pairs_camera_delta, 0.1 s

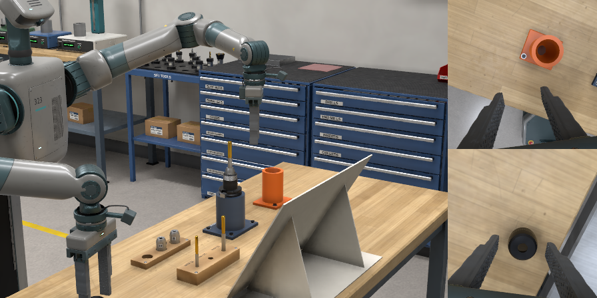R -275 320 1604, 0 96 28, -36 26 -90, 74. L 93 -35 2271, 1 96 28, -10 28 -96, 58. Camera 792, -1 -96 -28

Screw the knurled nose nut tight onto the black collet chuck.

R: position x=-1 y=+23 z=+6 rotation rx=+0.0 ry=+0.1 rz=-0.2 | L: position x=+0 y=+0 z=+0 rotation rx=+0.0 ry=+0.0 rz=+0.0
